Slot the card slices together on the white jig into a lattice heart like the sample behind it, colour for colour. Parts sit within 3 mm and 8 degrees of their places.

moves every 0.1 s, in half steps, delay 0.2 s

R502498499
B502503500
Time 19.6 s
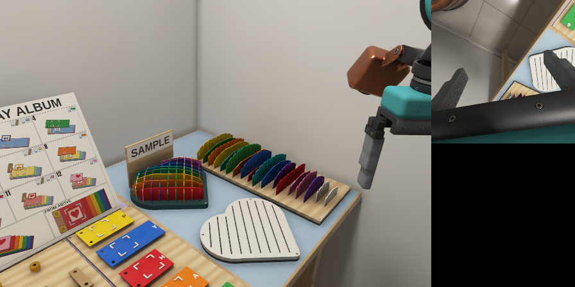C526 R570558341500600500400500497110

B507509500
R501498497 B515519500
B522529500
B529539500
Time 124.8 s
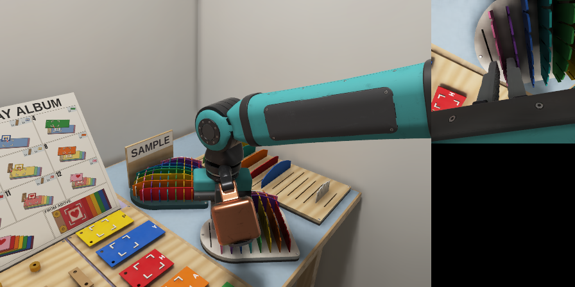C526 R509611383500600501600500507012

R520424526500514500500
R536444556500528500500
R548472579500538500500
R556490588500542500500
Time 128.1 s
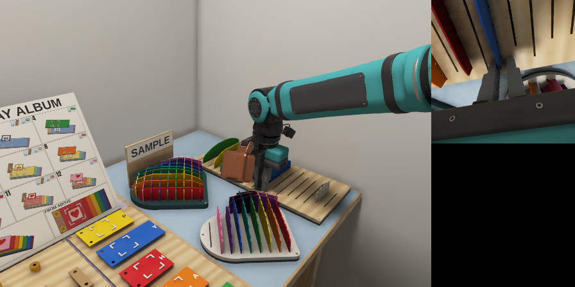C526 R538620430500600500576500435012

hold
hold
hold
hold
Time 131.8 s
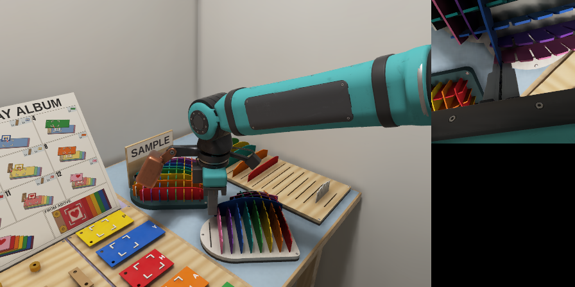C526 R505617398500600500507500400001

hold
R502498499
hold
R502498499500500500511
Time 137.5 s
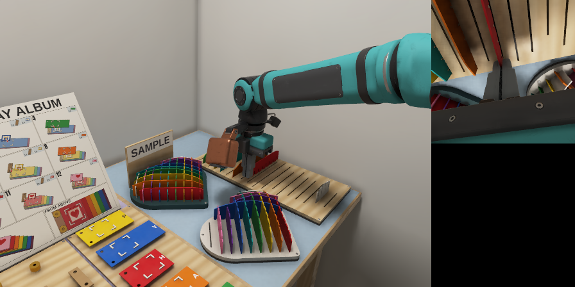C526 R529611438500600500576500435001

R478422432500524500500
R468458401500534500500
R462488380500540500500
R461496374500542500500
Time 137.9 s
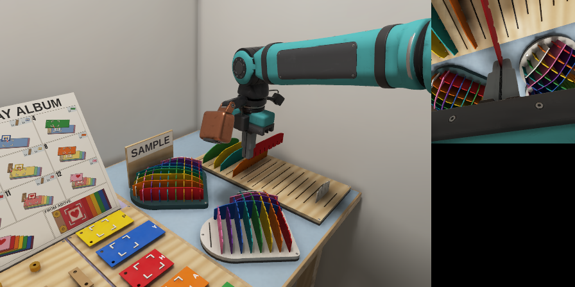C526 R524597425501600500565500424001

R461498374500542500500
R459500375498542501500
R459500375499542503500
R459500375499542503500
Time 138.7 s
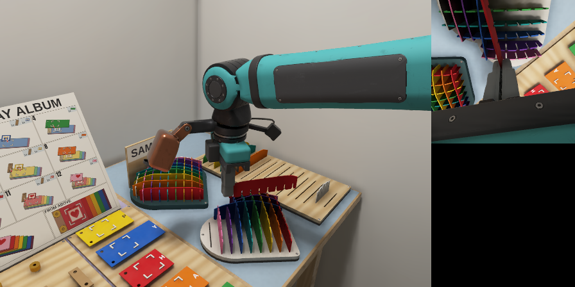C526 R510597381501600500517500402001

R484550448498516501500
R493542474
R501524493
R502508499501500502500
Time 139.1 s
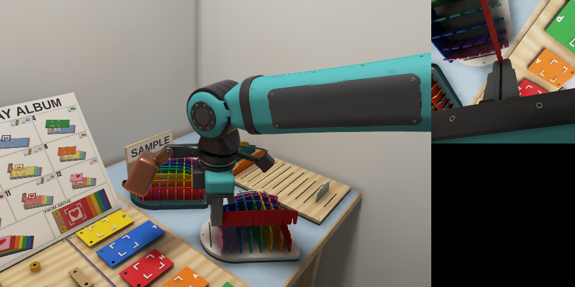C526 R507605373501600500508500400001

hold
R501496497
hold
R502500499
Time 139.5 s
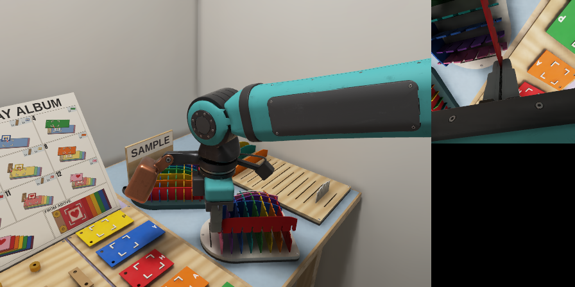C526 R506606373500600500508500400001

R504508498
R504518498500502500500
R503532496
R504542498
R502540499
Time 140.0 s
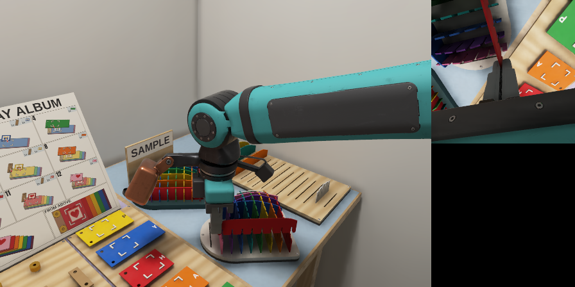C526 R507608373500600500507500400001

R502532499
R501524497
R503520496
R502512499501500502500
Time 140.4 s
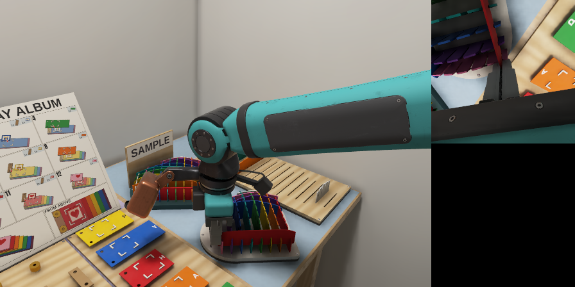C526 R507616373500600500507500400001

R502504499
hold
hold
R502498499500500500511
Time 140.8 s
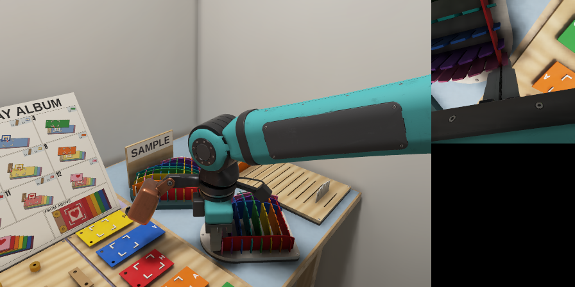C526 R507618373500600500507500400001

hold
hold
hold
hold
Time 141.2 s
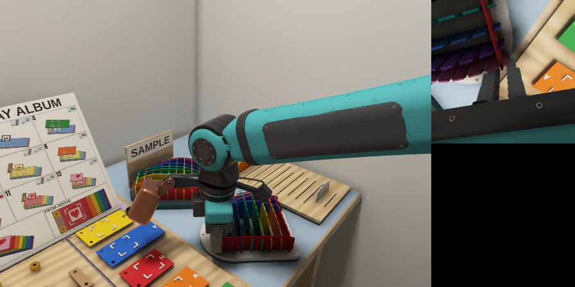C526 R507618373500600500507500400012

hold
R501486497
R501470497
R499440498
R501416502500498500500
R518408513500492500500
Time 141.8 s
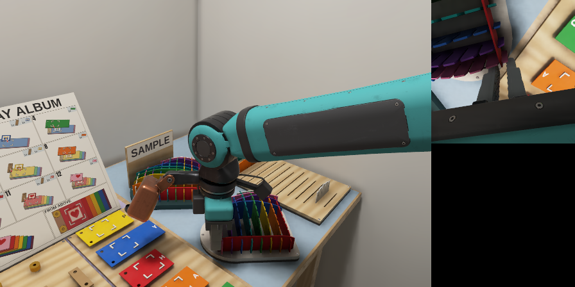C526 R507614372500600500507500400012

R543416530500486500500
R573446548500478500500
R592474562500472500500
R603496570500466500500
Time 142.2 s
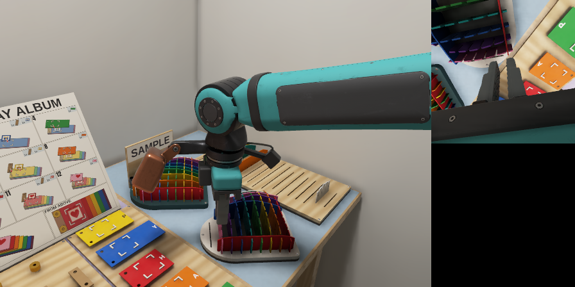C526 R512599377500600500514500401012

R606500573500466500500
R609500574501466497500
R609500574501466497500
R609502574501466497500
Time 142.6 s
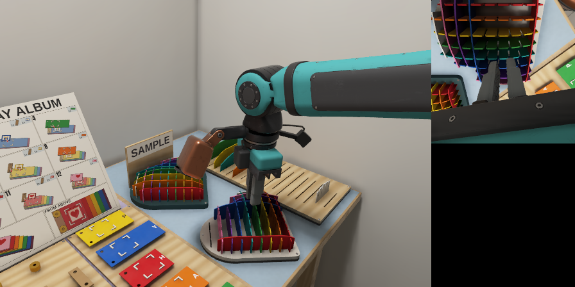C526 R531599390499600499534500406012

R608502572502466499500
R609502574502466499500
R609502574501466497500
R607502575501466497500
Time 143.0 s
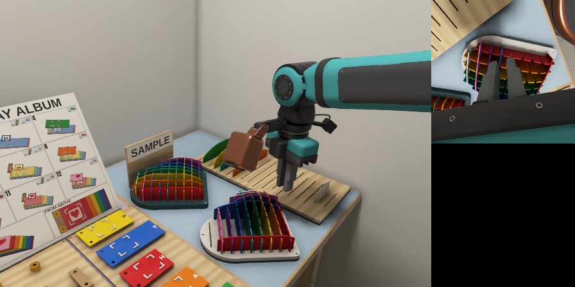C526 R549599403499600499553500415012

R606502573501466497500
R599506568502470499500
R587512558501474497500
R559522539501482497500
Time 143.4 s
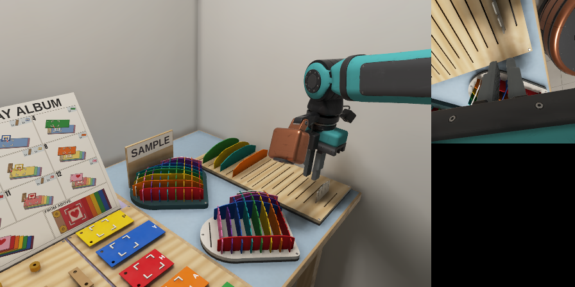C526 R568600416499600499570500428012

R534526521
R513520507
R504508500502498499500
hold
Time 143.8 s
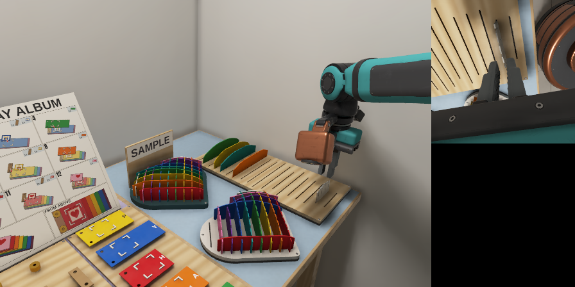C526 R576604421500600499575500434012

R499498498502500499500
hold
hold
R502508499
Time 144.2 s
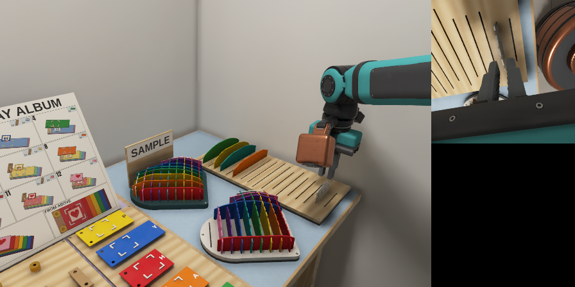C526 R576604422500600500575500434012

R501522497
R499542498
R499552498
R501550497
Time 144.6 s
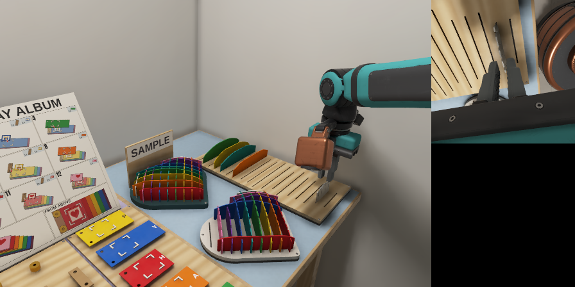C526 R576608422500600500575500434012

R502538499
R501520497
hold
hold
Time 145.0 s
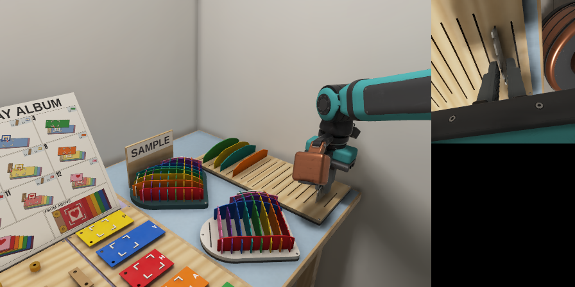C526 R576616422501600500575500434012

R502498499500500500488
hold
hold
hold
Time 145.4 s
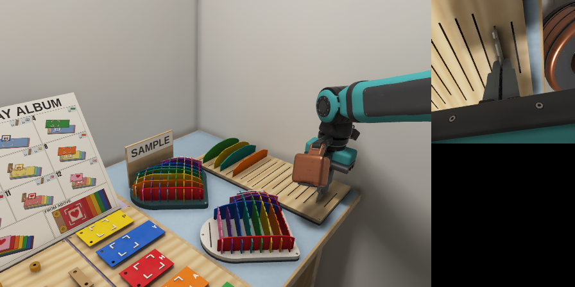C526 R576616422501600500575500434001

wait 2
R499486498
R499470498
R501438497
R498414496
R488394490502496499500
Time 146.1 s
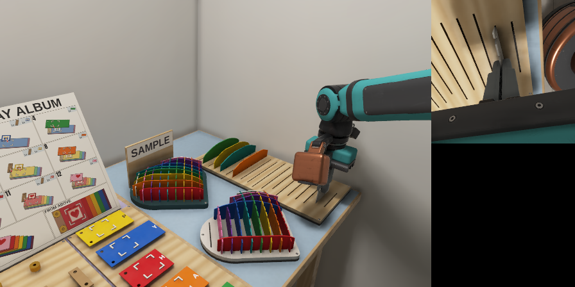C526 R576613422501600500575499434001

R470392482502490499500
R440420464504480498500
R412458449504472498500
R393488439504466498500
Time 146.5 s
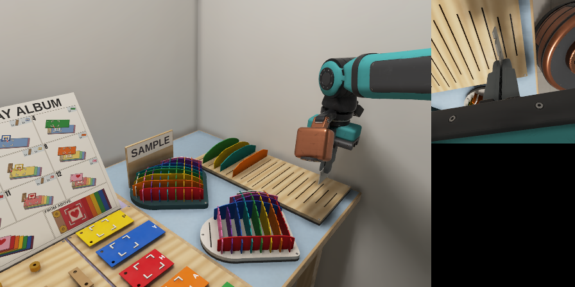C526 R572595420501600501578500437001

R387498435504464500500
R386500434504462500500
R386502434503462501500
R384502434503462501500
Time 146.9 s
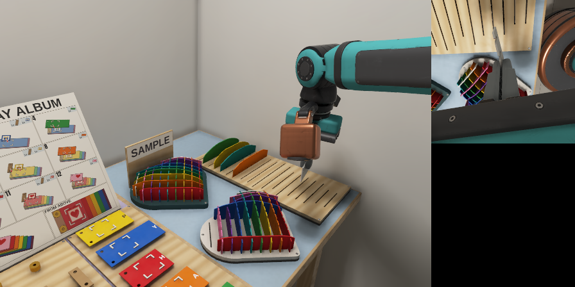C526 R552592408502600504590500457001

R385502436503464501500
R384502434504464500500
R386500434504462498500
R386500434502462499500
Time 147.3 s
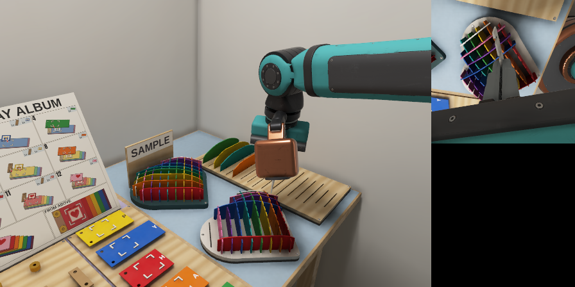C526 R534593398502600507597500475001

R390504436503464501500
R402528443503468501500
R419554454503474501500
R450578470501484502500
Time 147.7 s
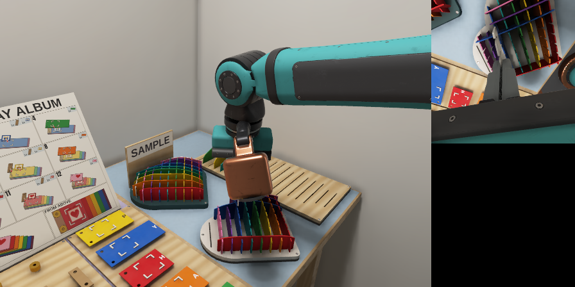C526 R514593387501600509600499497001

R476586485499492503500
R497574495
R501552497
R501526497500500500500
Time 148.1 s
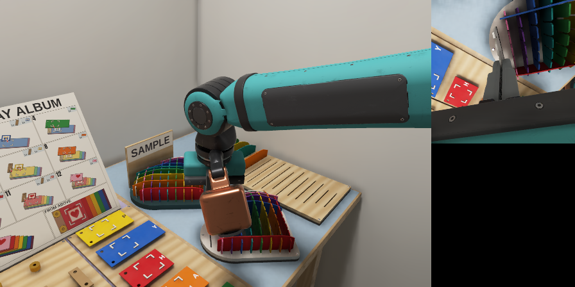C526 R505607383500599510600499507001

hold
hold
hold
R502502499
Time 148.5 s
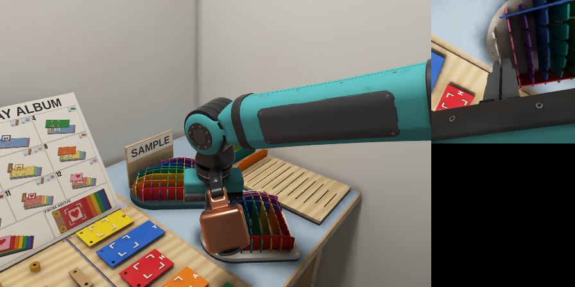C526 R505612382500599510600499507001

R501508497
R498508496
R496504497
R499502498
R504502500
